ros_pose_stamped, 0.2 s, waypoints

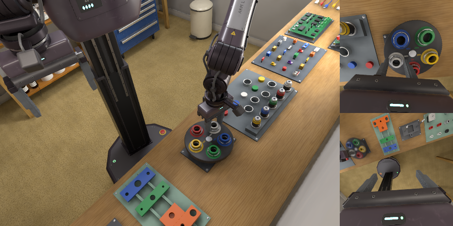R 394 -206 1258, 0 0 -100, 0 -100 0, 110. L 447 163 919, 0 0 -100, 2 -100 0, 42. Base. Camera 813 -184 1581, -58 29 -76, 55 83 -10
right_pose: {position: {x: 0.3940, y: -0.2057, z: 1.2580}, orientation: {x: -1.000, y: 0.000, z: 0.000, w: 0.000}}
right_gripper: {position: 0.1100}
left_pose: {position: {x: 0.4471, y: 0.1635, z: 0.9190}, orientation: {x: 1.000, y: 0.012, z: -0.002, w: 0.000}}
left_gripper: {position: 0.0421}
base: {forward: 0.0000, left: 0.0000, turn_left: 0.000}

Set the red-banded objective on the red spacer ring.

right_pose: {position: {x: 0.3940, y: -0.2059, z: 1.2579}, orientation: {x: -1.000, y: 0.000, z: 0.000, w: 0.000}}
left_pose: {position: {x: 0.4468, y: 0.1638, z: 0.9228}, orientation: {x: 1.000, y: 0.009, z: 0.001, w: 0.001}}
base: {forward: -0.0001, left: 0.0001, turn_left: 0.000}
